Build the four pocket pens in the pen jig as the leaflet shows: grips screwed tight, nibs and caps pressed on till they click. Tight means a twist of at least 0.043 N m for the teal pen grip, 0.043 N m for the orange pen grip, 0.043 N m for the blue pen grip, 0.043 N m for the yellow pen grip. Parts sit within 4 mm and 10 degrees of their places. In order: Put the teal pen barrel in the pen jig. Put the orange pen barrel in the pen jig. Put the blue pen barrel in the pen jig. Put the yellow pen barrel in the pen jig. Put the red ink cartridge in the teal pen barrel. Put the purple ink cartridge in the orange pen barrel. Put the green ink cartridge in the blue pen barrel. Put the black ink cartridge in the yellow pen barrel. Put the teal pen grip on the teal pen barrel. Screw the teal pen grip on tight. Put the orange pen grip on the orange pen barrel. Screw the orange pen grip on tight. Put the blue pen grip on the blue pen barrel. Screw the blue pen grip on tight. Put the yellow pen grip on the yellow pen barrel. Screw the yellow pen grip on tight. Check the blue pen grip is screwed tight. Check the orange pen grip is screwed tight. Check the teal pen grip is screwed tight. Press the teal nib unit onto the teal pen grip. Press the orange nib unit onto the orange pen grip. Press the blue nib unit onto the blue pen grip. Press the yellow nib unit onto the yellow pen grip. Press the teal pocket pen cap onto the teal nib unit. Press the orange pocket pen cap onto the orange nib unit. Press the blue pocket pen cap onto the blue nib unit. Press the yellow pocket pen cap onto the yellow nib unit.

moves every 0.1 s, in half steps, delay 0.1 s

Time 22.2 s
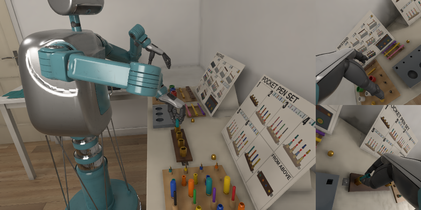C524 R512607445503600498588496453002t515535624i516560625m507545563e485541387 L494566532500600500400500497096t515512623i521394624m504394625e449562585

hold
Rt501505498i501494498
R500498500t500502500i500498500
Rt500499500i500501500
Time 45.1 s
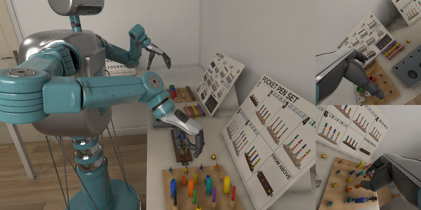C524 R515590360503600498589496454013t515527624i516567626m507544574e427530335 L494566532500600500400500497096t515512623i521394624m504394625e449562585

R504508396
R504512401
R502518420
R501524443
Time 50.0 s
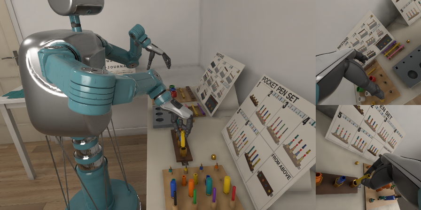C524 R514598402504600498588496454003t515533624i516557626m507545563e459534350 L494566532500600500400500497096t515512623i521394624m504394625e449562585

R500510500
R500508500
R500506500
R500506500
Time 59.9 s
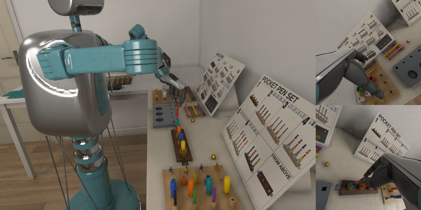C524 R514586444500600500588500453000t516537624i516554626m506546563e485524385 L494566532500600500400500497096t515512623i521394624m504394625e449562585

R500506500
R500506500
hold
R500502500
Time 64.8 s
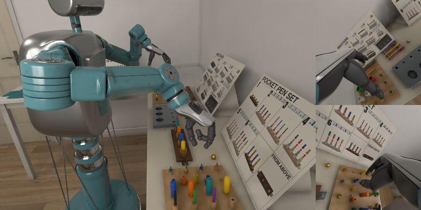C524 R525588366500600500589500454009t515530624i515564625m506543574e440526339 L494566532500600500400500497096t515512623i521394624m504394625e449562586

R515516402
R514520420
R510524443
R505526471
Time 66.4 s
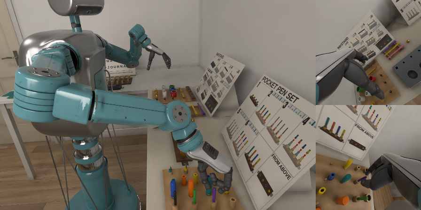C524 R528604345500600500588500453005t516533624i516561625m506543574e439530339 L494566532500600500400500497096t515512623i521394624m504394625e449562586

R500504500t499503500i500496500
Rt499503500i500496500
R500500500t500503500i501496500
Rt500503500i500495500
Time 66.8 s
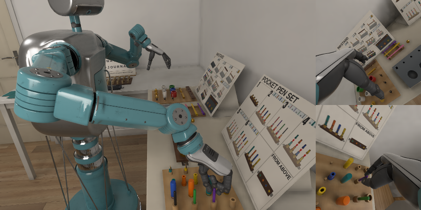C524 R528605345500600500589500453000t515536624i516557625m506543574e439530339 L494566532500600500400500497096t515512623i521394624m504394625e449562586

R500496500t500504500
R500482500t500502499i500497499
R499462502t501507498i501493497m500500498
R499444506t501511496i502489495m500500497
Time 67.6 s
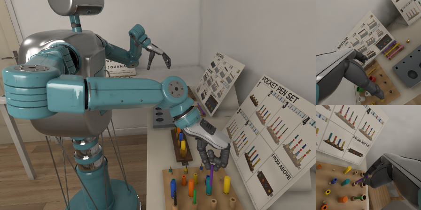C524 R526586354500600500588500453000t515538624i517555625m507544570e436527338 L494566532500600500400500497096t515512623i521394624m504394625e449562586

R483460598e525484510
R483470601m500500497e536480514
R482476603e543478518
R481482605m500500497e551484524
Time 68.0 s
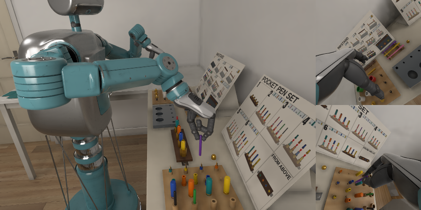C524 R522579376501600500588500453000t515538624i517555625m507544566e443524341 L494566532500600500400500497096t515512623i521394624m504394625e449562586

R481486605e556484530
R480490606m500501497
R480494606
R482498607
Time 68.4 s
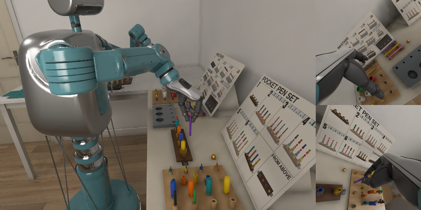C524 R518577399501600500588499453000t515538624i517555625m507545563e457520348 L494566532500600500400500497096t515512623i521394624m504394625e449562586

R480502606
R481506605e571484573
R482510600e566490577
R484516583
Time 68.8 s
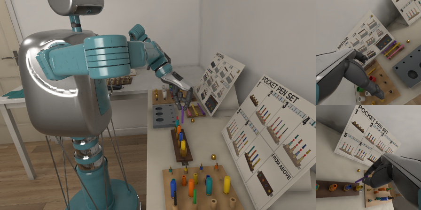C524 R514578421500600500588500453000t515538624i517555625m507545563e472518363 L494566532500600500400500497096t515512623i521394624m504394625e449562586

R488524565
R493528535
R497526512
R499518502
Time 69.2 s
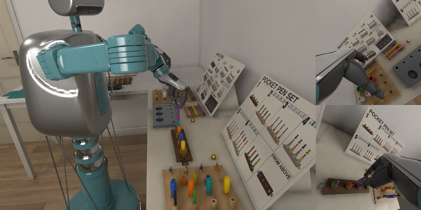C524 R513583430500600500588500453000t515538624i517555625m507545563e478520371 L494566532500600500400500497096t515512623i521394624m504394625e449562585

hold
hold
hold
R502500501
R502504501
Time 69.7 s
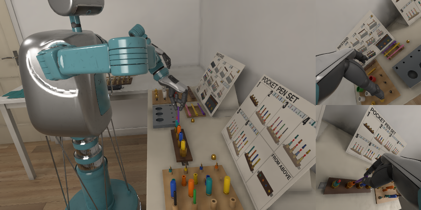C524 R513584431500600500588500453000t515538624i517555625m507545563e478521372 L494566532500600500400500497096t515512623i521394624m504394625e449562586

R500506500
R501506498
R501506498
R500508500
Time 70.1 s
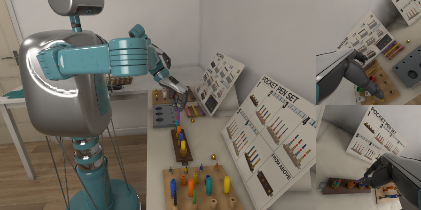C524 R513585430500600500588500453000t515538624i517555625m507545563e478522372 L494566532500600500400500497096t515512623i521394624m504394625e449562586

R500508500
R500508500
R500506500
R500504500
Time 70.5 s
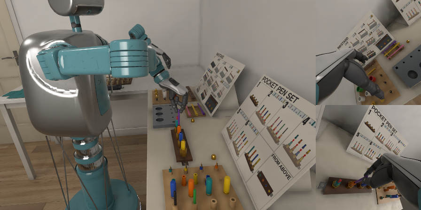C524 R513587430500600500588500453000t515538624i517555625m507545563e479523372 L494566532500600500400500497096t515512623i521394624m504394625e449562586

R500504500
hold
R500502500
R500502500
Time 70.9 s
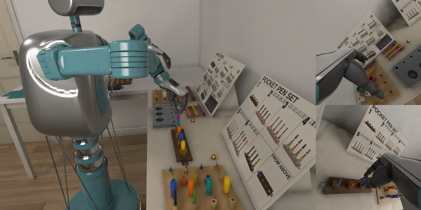C524 R513588430500600500588500453000t515538624i517555625m507545563e479523372 L494566532500600500400500497096t515512623i521394624m504394625e449562586

R500504500
hold
R500504500
hold
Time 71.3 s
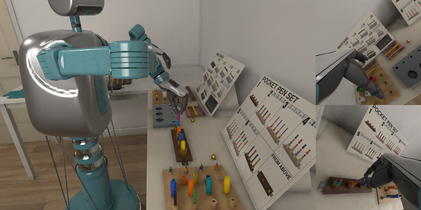C524 R513588430500600500588500453000t515538624i517555625m507545563e479523372 L494566532500600500400500497096t515512623i521394624m504394625e449562586

R500502500
Rt503511496
hold
hold
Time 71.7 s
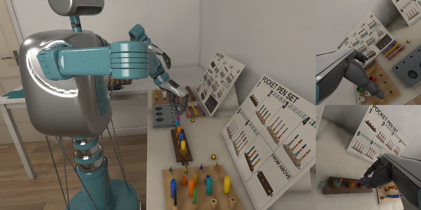C524 R513589430500600500588500453000t516538624i517555625m507545563e479523372 L494566532500600500400500497096t515512623i521394624m504394625e449562586

R500512500
R500524500
R500532500
R500532500
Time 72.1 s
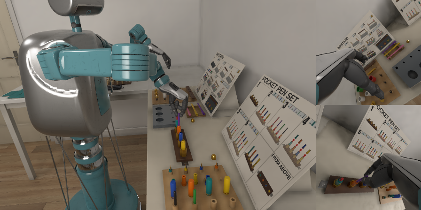C524 R513593430500600500588500453000t516538624i517555625m507545563e479526372 L494566532500600500400500497096t515512623i521394624m504394625e449562586

R499534502
R499534502
R499530502
R500522500t501508498i501492498
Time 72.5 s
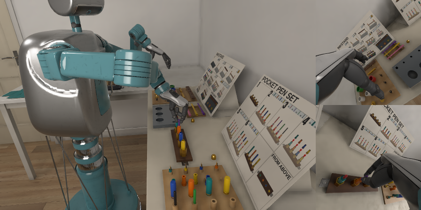C524 R513600431500600500588500453000t516538624i517555625m507545563e480530373 L494566532500600500400500497096t515512623i521394624m504394625e449562586

R500512500t500503499i500497499
Rt500499500i500500499
Rt500499500i500501500
R500498500t500498500i500502500
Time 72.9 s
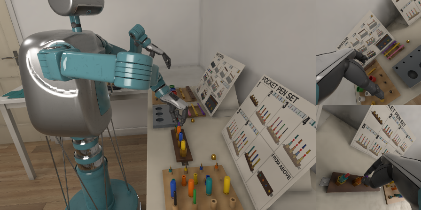C524 R513602431500600500588500453000t516536624i516556625m507545563e480531374 L494566532500600500400500497096t515512623i521394624m504394625e449562586

Rt500498500i500502500
Rt500495500i499506500m500500502
hold
Ri499505500m500499507
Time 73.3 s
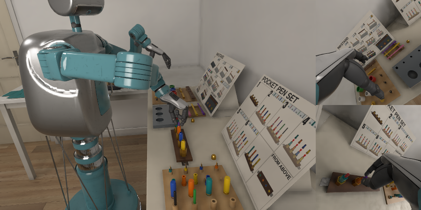C524 R513601431500600500588500453006t516532624i516561625m507545564e480531374 L494566532500600500400500497096t515512623i521394624m504394625e449562586

R500496500t500498500m500499504
R500482500m500498505
R499468497m500499504
R499464486
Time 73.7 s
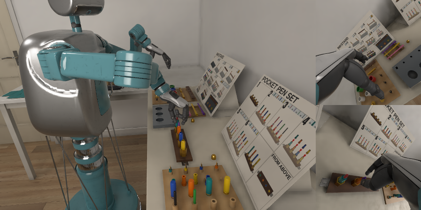C524 R513598430500600500588500453008t515530624i515564625m507542571e480529373 L494566532500600500400500497096t515512623i521394624m504394625e449562586

R502466469m500500502
R503470442m500501502
R503474419
R502480404e434482423
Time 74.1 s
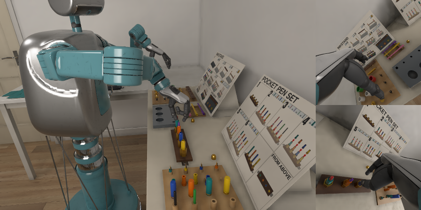C524 R513591419500600500588500453008t515530624i515564625m507543573e472525362 L494566532500600500400500497096t515512623i521394624m504394625e449562586

R502484400
R503486395
R503490395
R504492394
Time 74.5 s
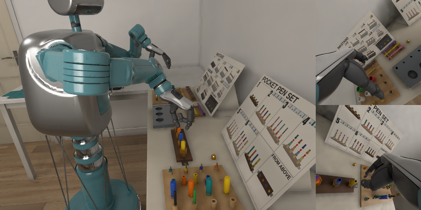C524 R514588396500600500589500454009t515530624i515564625m507543574e454524346 L494566532500600500400500497096t515512623i521394624m504394625e449562586

R504496394
R504498396
R504500396
R504502394
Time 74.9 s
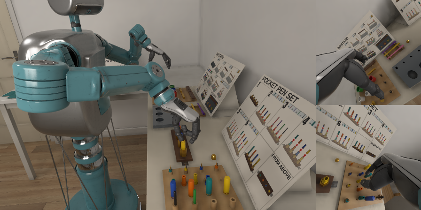C524 R514587373500600500589500454009t515530624i515564625m507543574e437527338 L494566532500600500400500497096t515512623i521394624m504394625e449562586

R503504395
R503508398
R504516405
R502522425
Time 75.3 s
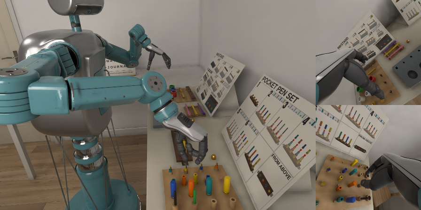C524 R515589351500600500589500454009t515530624i515564625m507543574e426529335 L494566532500600500400500497096t515512623i521394624m504394625e449562586

R502526448
R502528473
R501526491
R500514500
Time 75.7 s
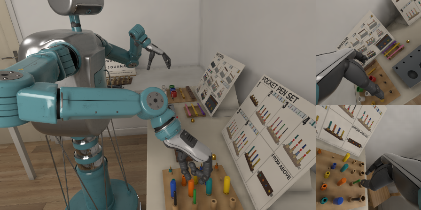C524 R515595344500600500589500453009t515530624i515564625m507543574e424530335 L494566532500600500400500497096t515512623i521394624m504394625e449562586

hold
hold
R500502500
R500512500
R500522500
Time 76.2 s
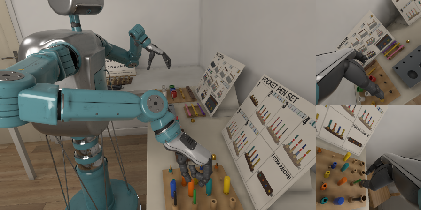C524 R515596344500600500588500453009t515530624i515564625m507543574e425530335 L494566532500600500400500497096t515512623i521394624m504394625e449562586

R500530500
R500532500t500502500i500498500
R500528500t499504500i500496500
R500522500i500496500
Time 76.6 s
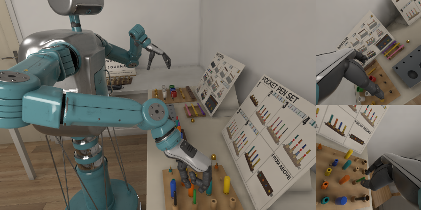C524 R515602344500600500588500453007t516531624i515563625m507543574e427530335 L494566532500600500400500497096t515512623i521394624m504394625e449562586

R500514500t500503500i501495500
Rt500503500i500495500
Rt500503500i500495500
Rt500503500i500495500
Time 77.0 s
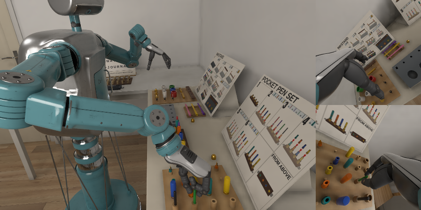C524 R515605344500600500588500453000t515535624i516557626m507543574e427531336 L494566532500600500400500497096t515512623i521394624m504394625e449562586

Rt500504500i501495500
R500496500t501503499i501496498
R500482500t501507497i501492496m500500498
R500466500t501511496i502489495m500500497
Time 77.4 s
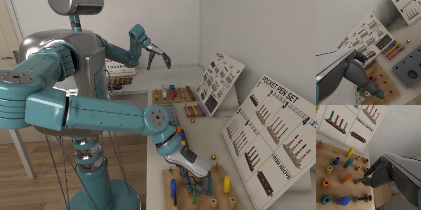C524 R515604344500600500588500453000t515536624i516555626m507543574e427531335 L494566532500600500400500497096t515512623i521394624m504394625e449562586

R500448504i502490496m500500497
R500438516m500500497
R499436541m500500497
R498442568m500500497
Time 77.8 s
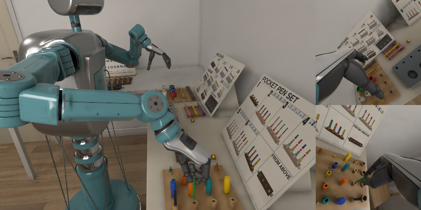C524 R515592347500600500588500453000t515537624i517554625m507544570e425529335 L494566532500600500400500497096t515512623i521394624m504394625e449562586

R498450587
R498460596t502510497m500500497e542482508 Le502500501
R499470598
R498474600m500500497
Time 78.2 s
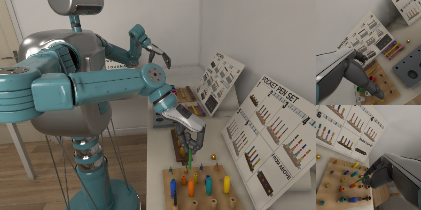C524 R514582366501600500588499453000t515537624i517554625m507544566e433526337 L494566532500600500400500497096t515512623i521394624m504394625e449562586

R496480604
R497484605
R497488605m500501498
R497494605
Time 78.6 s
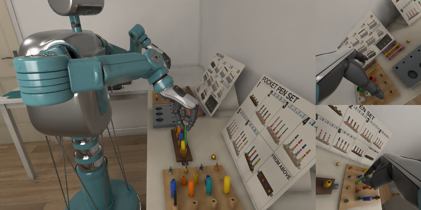C524 R514578388500600500588500453000t515537624i517554625m507544564e449521343 L494566532500600500400500497096t515512623i521394624m504394625e449562586

R497498605e583476557
R498506600e580482565
R499514582e566490561
R497522561
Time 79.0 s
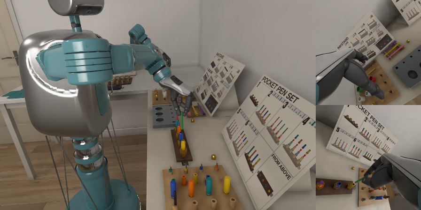C524 R514579410500600500588500453000t515537624i517554625m507545563e466518356 L494566532500600500400500497096t515512623i521394624m504394625e449562586

R497526533
R499526513
R501516503
hold
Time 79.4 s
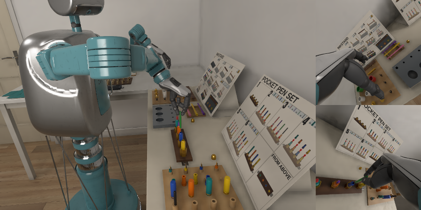C524 R514584417500600500588500453000t515537624i517554625m507545563e470520360 L494566532500600500400500497096t515512623i521394624m504394625e449562586

hold
hold
R501502498
R501506498
R501510498
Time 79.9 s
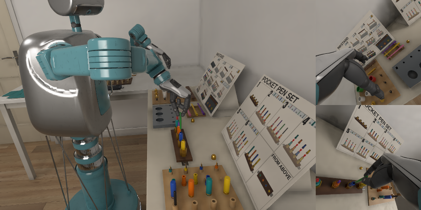C524 R514584416500600500588500453000t515537624i517554625m507545563e470520360 L494566532500600500400500497096t515512623i521394624m504394625e449562586

R500510500
R500510500
R500508500
R500506500
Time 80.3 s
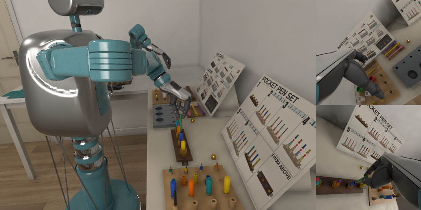C524 R514586416500600500588500453000t515537624i517554625m507545563e470521360 L494566532500600500400500497096t515512623i521394624m504394625e449562586

R500506500
hold
R500504500
hold
